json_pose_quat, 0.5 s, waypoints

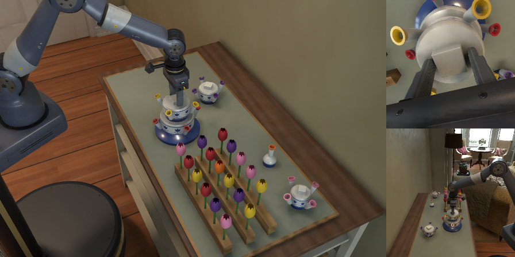R 438 -373 168, 0 0 -100, 40 91 0, 50. Base. Camera -340 -1119 1075, 54 47 -70, 65 -76 0
{"arm": {"position": [0.438, -0.373, 0.168], "rotation": [0.000, -0.206, -0.978, -0.001], "gripper": 0.050}, "base": [0.000, 0.000, 0.000]}

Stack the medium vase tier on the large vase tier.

{"arm": {"position": [0.490, -0.368, 0.209], "rotation": [-0.016, -0.120, -0.993, -0.003], "gripper": 0.053}}
